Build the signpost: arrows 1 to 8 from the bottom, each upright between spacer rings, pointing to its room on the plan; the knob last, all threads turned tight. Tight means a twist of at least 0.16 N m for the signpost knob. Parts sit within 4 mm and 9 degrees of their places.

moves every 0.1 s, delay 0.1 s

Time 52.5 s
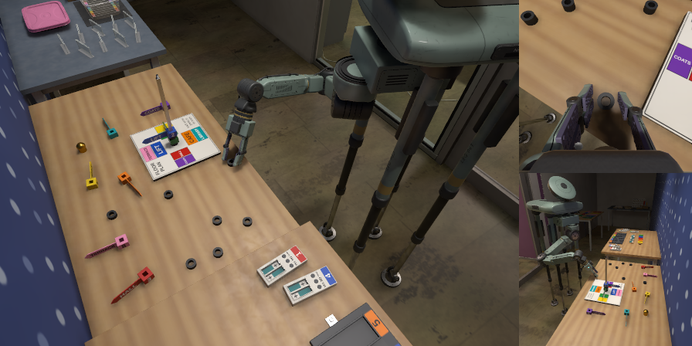C550 R476730462472582450413500548038e570702536

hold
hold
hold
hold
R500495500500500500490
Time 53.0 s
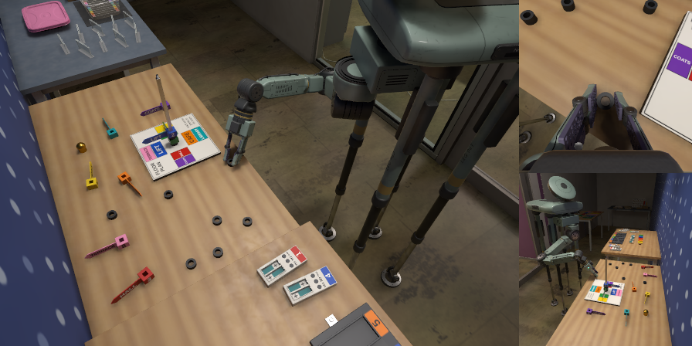C550 R476730462472582450413500549029e570702536

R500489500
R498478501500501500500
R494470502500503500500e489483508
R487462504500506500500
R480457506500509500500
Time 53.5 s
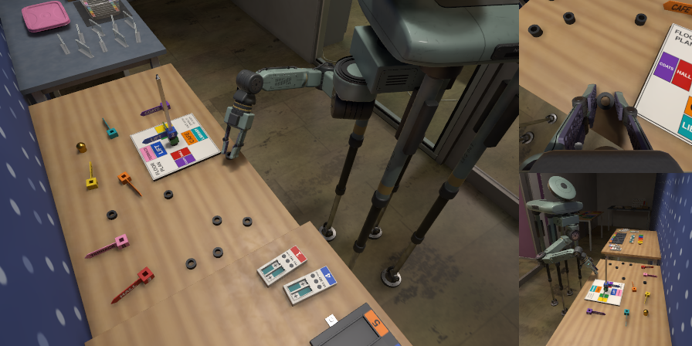C550 R475720463471582451414500551030e568698538

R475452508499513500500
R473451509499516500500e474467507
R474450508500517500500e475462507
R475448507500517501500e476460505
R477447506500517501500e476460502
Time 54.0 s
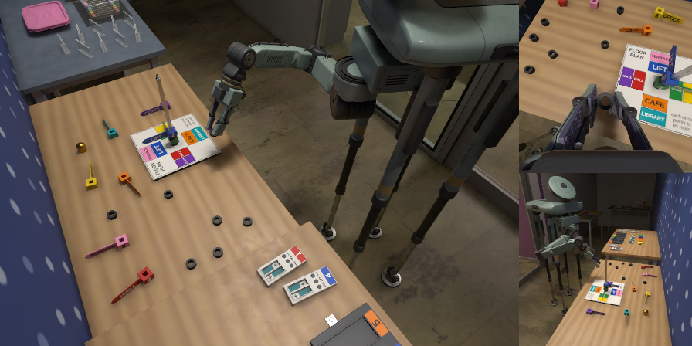C550 R461692468458582461432500573029e552678542

R479448506500516500500e479458501
R480448506500516500500e480458499
R479447507499517501500
R476449509500518501500e482458494
R472452512500518500500e483453491
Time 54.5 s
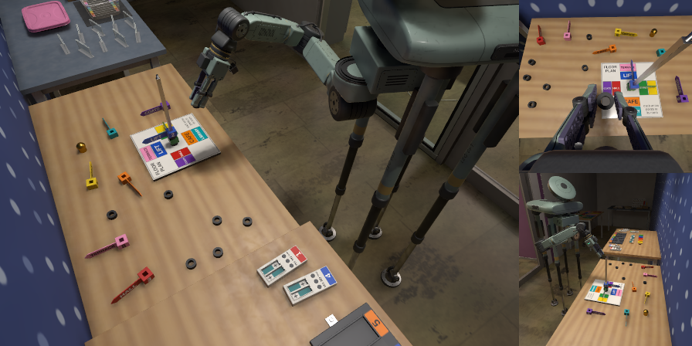C550 R451668471449582473453500588029e543661542

R466457515500519500500
R462464517500519501500
R460473518500518501500
R462482518501516501500
R467490516501513501500e485484488
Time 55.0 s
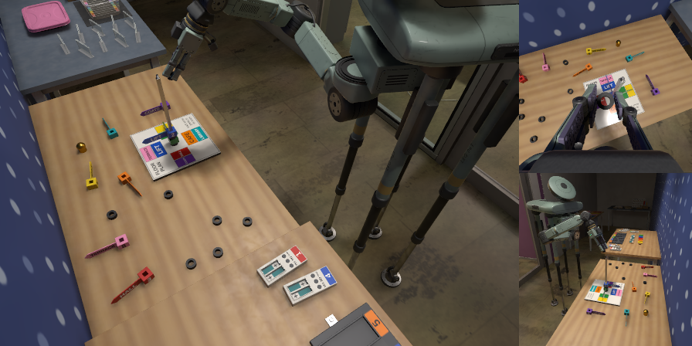C550 R433649479444582490483501599029e533641536

R473496513501510501500e488488490
R481499509500507501500e492492493
R487501505500505500500e495497496
R493502503
R497503502
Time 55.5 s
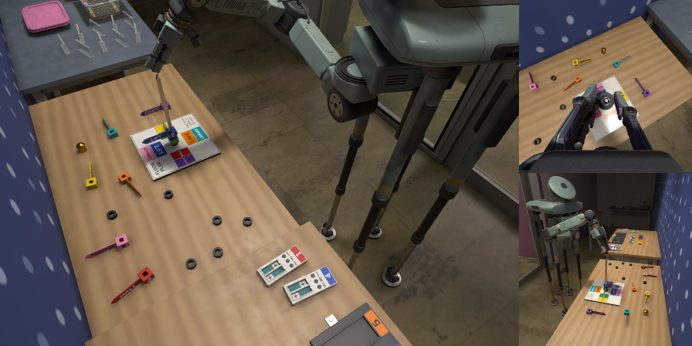C550 R423647484443582499498500600029e526635531

R499502501
hold
hold
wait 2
R500505499
R500509499
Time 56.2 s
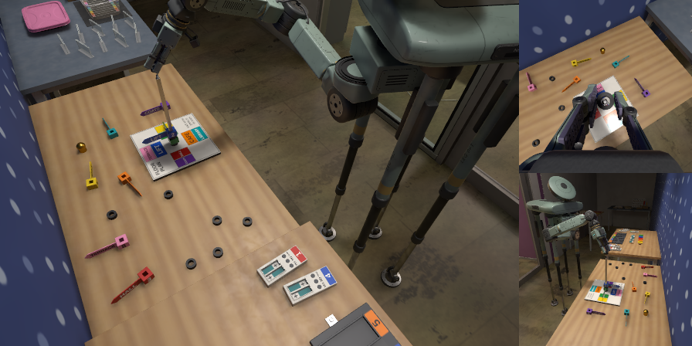C550 R422648485443582499498500600029e526635530

R500513499
R500513500
R500514500
R500514500
R500515500
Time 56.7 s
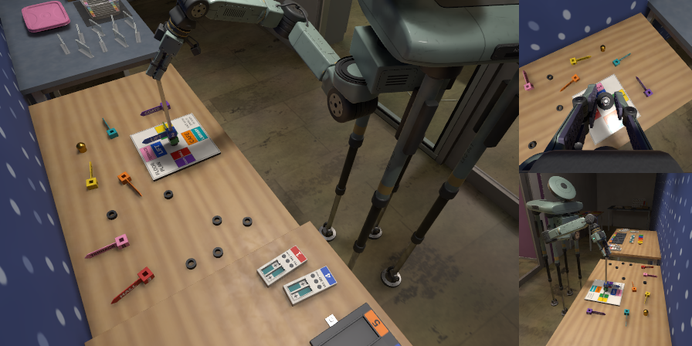C550 R422655484443582499498500600029e526640532

R500517501e503508504
R500526500e504511505
R500535500e504516506
R500546500e503523506
R500554500e506528508
